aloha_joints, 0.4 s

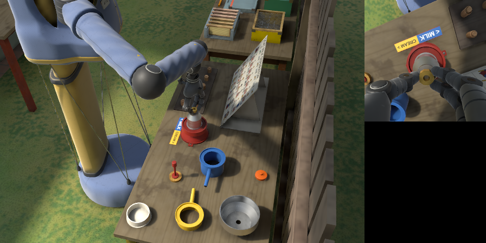R joints 84 51 -108 123 -73 -16 105, 572 -263 176, 0 0 -100, 57 82 0, 20, tips 0 -22 176, 15 21 178, -15 20 177. Torso joints 881. Base. Camera 698 -1681 1507, -9 70 -71, 100 9 -4
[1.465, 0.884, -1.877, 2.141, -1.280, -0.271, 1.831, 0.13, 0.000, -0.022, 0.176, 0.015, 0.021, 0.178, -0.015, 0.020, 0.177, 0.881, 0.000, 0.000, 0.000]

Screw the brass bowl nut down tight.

[1.437, 0.888, -1.837, 2.139, -1.304, -0.270, 2.575, 0.03, 0.000, -0.007, 0.171, 0.015, 0.010, 0.174, -0.015, 0.012, 0.174, 0.880, 0.000, 0.000, 0.000]
